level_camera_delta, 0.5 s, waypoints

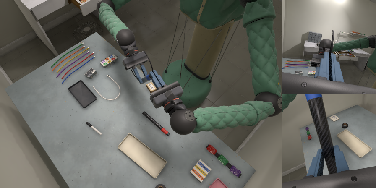R -8 752 498, 40 49 -78, -89 0 -46, 23. L 31 600 419, -45 -8 89, 89 0 45, 3. Camera 1072, -2 87 49, 100 3 0

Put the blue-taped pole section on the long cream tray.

R480476540545500522477 L503518494514500507510
